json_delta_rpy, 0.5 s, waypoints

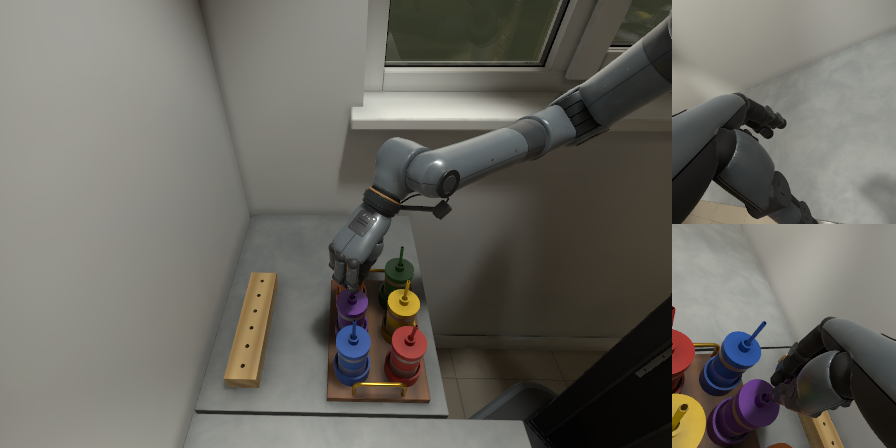R 446 -394 189, 8 2 -100, 96 25 8, 0, tips 17 43 123, 24 56 125, 6 52 125, -13 40 64. L 430 85 303, 0 0 -100, -100 0 0, 96, tips 17 13 122, 29 -106 123, 6 -107 125, -18 -107 121. Base. Camera 661 -81 686, -35 -64 -69, -87 49 -1

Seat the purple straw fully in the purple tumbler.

{"right": {"position": {"x": -0.8, "y": 0.5, "z": -4.5}, "thumb": {"thumb_x": 0.0, "thumb_y": 1.2, "thumb_z": -0.1}, "index": {"index_x": 0.0, "index_y": -1.0, "index_z": -0.3}, "middle": {"middle_x": 0.0, "middle_y": -0.7, "middle_z": -0.3}, "ring": {"ring_x": 0.0, "ring_y": 0.0, "ring_z": -0.1}}, "left": {"position": {"x": -0.1, "y": 0.0, "z": 0.1}}, "base": {"forward": 0.1, "left": 0.0, "turn_left": 0.0}}
